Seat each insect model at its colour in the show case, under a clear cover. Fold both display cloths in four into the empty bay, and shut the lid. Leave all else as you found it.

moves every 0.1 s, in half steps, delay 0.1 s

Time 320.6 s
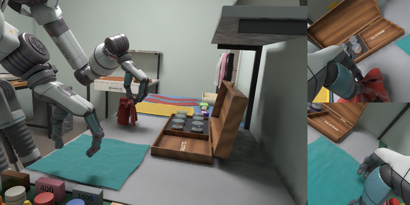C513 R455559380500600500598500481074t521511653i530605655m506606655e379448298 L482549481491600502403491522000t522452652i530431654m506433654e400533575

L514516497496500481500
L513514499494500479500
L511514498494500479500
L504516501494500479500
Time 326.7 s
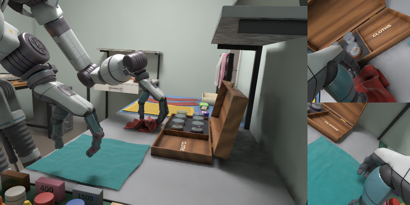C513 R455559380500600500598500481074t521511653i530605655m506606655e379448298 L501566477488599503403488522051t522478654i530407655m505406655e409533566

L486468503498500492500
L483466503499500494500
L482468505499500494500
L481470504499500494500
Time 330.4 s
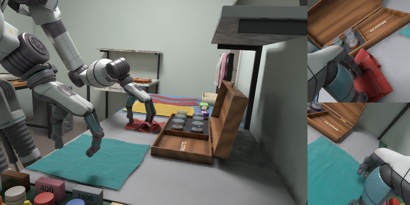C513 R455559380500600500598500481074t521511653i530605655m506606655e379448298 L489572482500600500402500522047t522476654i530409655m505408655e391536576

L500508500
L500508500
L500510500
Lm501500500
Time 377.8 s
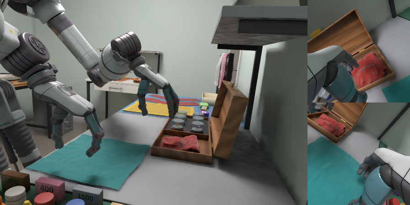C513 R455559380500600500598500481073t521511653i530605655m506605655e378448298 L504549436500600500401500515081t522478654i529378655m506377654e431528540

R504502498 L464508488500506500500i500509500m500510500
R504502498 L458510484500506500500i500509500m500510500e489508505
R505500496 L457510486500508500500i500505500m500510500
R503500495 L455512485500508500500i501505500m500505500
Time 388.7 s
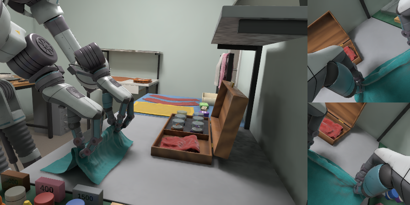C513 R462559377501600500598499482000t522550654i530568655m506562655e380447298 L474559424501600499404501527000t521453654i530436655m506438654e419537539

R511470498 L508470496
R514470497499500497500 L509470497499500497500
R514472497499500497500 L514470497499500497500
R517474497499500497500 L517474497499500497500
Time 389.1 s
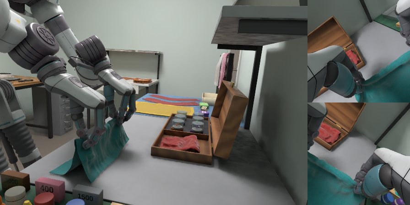C513 R464553377503600500598497482000t522550654i530568655m506562655e378446297 L476553424503600499404503527000t521453654i530436655m506438654e421535538

R521476497499500494500 L519476496498500496500
R523478494e504490501 L521480494499500494500e517490497
R523480494499500494500 L522478495e519488496
R526478493 L523478494499500494500e519488493
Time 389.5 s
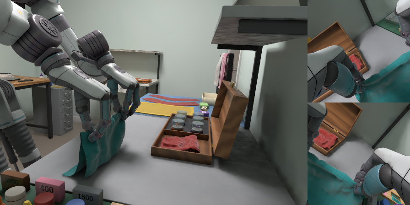C513 R468548376506600499598494482000t522550654i530568655m506562655e377444297 L480548423505600498404506527000t521453654i530436655m506438654e424534537

R522480495499500497500 L522480495
R522480495499500497500 L521480494498500496500
R522480495499500494500 L519478496498500496500
R518484495 L517484497
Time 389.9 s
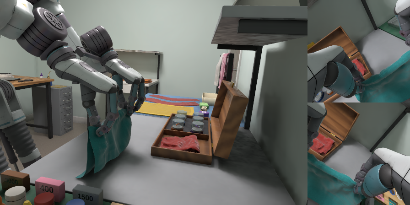C513 R473543375508600499598492482000t522550654i530568655m506562655e378443297 L485544422508600497404509527000t521453654i530436655m506438654e427532535

R512490496499500497500 L511492498499498497500
L506496499
hold
R500500500
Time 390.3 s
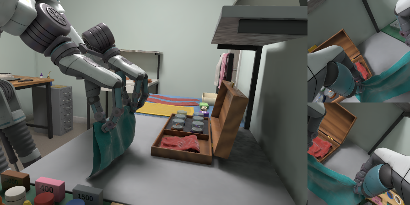C513 R476541375510599498598490482000t522550654i530568655m506562655e378443297 L487541421510599497404511526000t521453654i530436655m506438654e429531534

hold
hold
hold
hold
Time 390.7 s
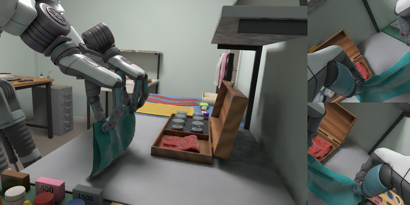C513 R476541375510599498598490482000t522550654i530568655m506562655e378443297 L487541421510599497404511526000t521453654i530436655m506438654e429531534

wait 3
R503496499 L504496501
R508492498 L508492498
R515486496 L514486497
R519482493 L517482497
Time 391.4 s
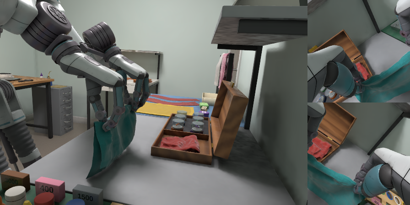C513 R477540374510599498598490482000t522550654i530568655m506562655e378443297 L488540421510599497404511526000t521453654i530436655m506438654e429531534

R521480494 L519478496
R517482497 L517482497
R502496501499500497500 L500496500499502497500
R483510503499500494500 L482512505499500494500
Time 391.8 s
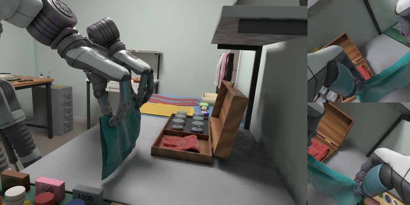C513 R481536373510599498598490482000t522550654i530568655m506562655e378442297 L492537421510599497404511526000t521453654i530436655m506438654e432529532

R472520506499500494500 L471520507499500494500e481512521
R470520506499500494500 L470520506499500494500e482510519
R472522506499500494500 L474520507499500494500
R474524507499500494500 L472526506498500496500
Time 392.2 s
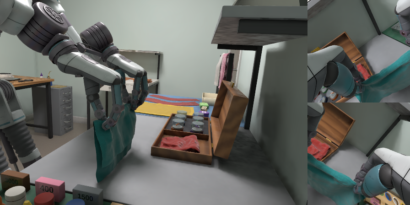C513 R476540374514599497597486482000t522550654i530568655m506562655e377443297 L486540422514599496405515526000t521453654i530436655m506438654e429531536

R474522507501500496500 L472524506498500496500
R471522507501500496500 L474522507499500494500
R471522507499500494500 L474522507499500494500
R472522506 L472522506499500494500
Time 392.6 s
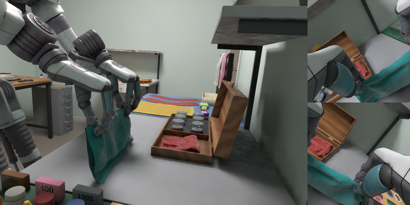C513 R471544376518598497597482482000t522550654i530568655m506562655e375444297 L481545423518598495405518526000t521453654i530436655m506438654e424534539

R474524507499500494500 L475524505
R475524505499500494500 L475524505498500496500
R475526505499500494500 L477526506499500494500e481508518
R478524505499500494500 L477524506499500494500e482506519
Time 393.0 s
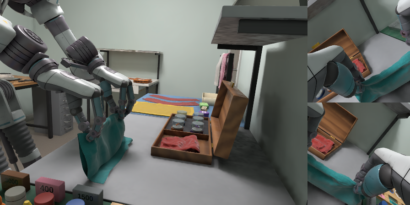C513 R466549377522598496596478482000t522550654i530568655m506562655e374446297 L476549424521598494406522526000t521453654i530436655m506438654e419536542

R485516504 L485516504
hold
hold
L501500498500500500500
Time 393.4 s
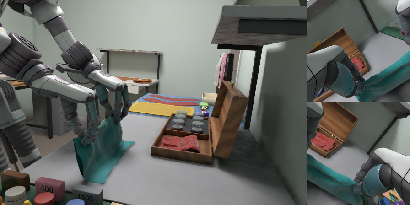C513 R463551377524597496595476483000t522550654i530568655m506562655e374448297 L474552425523597493406524526000t521453654i530436655m506438654e416537545

hold
L500500500
hold
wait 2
R492510502499500497500 L492510502499500497500
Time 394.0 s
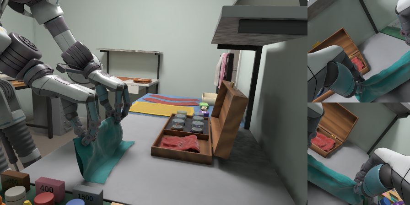C513 R463551377524597496596476483000t522550654i530568655m506562655e374448297 L474552425523597493406524526000t521453654i530436655m506438654e416537544

R481520504e508506503 L482520505499500494500
R475528505499500494500e509512504 L475528505499500494500
R475526505499500494500e509512504 L475526505499500494500
R475526505499500494500 L475526505497500493500
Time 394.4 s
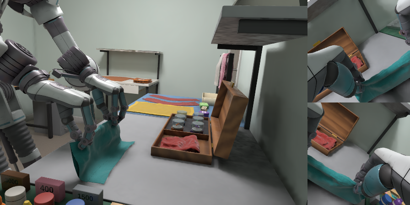C513 R460555378526596495595473483000t522550654i530568655m506562655e375449297 L470556425526596493407527526000t521453654i530436655m506438654e413539546

R477528506499500494500 L477528506497500493500
R478528505500500493500 L477528506497500493500
R477528506500500493500 L478526505499500494500
R478526505497500493500e499524504 L478528505499500494500e478504514
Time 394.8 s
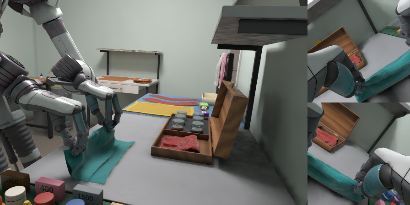C513 R455561379531595495593469483000t522550654i530568655m506562655e377452298 L466561426530595491408531525000t521453654i530436655m506438654e407540550

R478526505497500493500 L478526505498500492500e481504514
R478528505499500494500 L479526506e478504514
R478526505499500494500 L478526505499500494500e478506512
R485518504499500494500 L486518503499500494500
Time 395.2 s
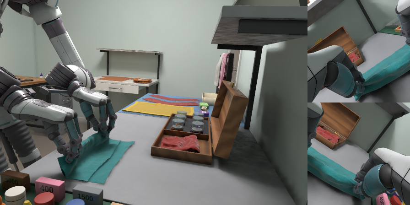C513 R451566380535594494592465483000t522550654i530568655m506562655e377457299 L462566427534594491410535525000t521453654i530436655m506438654e403542552

R489514502 L489516502
R494508501 L496508502
hold
hold
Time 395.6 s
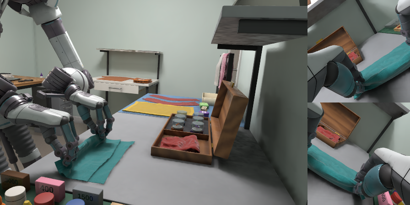C513 R449568380537593493591463484000t522550654i530568655m506562655e378459300 L460569428536593490411537525000t521453654i530436655m506438654e400542554

hold
R503496499 L503496499498500499500
R506492499 L506492499
R510486499501500498500 L508486498
R513482499 L512482496
R515480496499500497500 L515478496
